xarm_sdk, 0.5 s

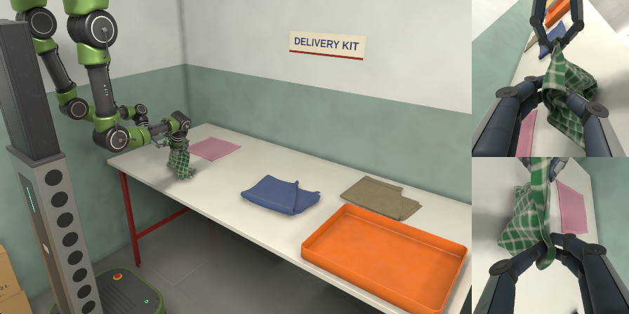R 506 -96 977, 61 48 -63, 72 0 70, 0, tips 0 -11 145, 12 6 145, -12 4 146. L 507 17 980, 34 -88 -33, -70 -1 -71, 0, tips 0 10 146, 12 -8 147, -12 -7 147. Base. Camera -529 -1392 1704, 67 61 -43, 67 -75 -2
right.set_servo_cartesian([506.5, -96.2, 977.3, 132.0, -19.8, 110.7])
right.set_gripper_position(0)
right.move_thumb(0.0, -11.3, 144.8)
right.move_index(11.5, 6.0, 145.1)
right.move_middle(-11.5, 4.1, 146.3)
left.set_servo_cartesian([506.7, 17.2, 980.3, -114.9, -38.5, -142.9])
left.set_gripper_position(3)
left.move_thumb(0.0, 10.3, 146.2)
left.move_index(11.5, -7.8, 147.4)
left.move_middle(-11.5, -6.6, 147.2)
base.move(0.0, 0.0, 0.0)

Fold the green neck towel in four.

right.set_servo_cartesian([555.4, -97.3, 1020.1, 132.8, -20.1, 110.7])
right.move_thumb(0.0, 14.8, 129.9)
right.move_index(11.5, -11.1, 136.0)
right.move_middle(-11.5, -16.1, 135.5)
left.set_servo_cartesian([556.3, 17.3, 1020.0, -116.1, -39.8, -142.1])
left.set_gripper_position(0)
left.move_thumb(0.0, -19.8, 128.5)
left.move_index(11.5, 15.7, 134.3)
left.move_middle(-11.5, 17.4, 134.5)
base.move(0.1, 0.0, 0.0)
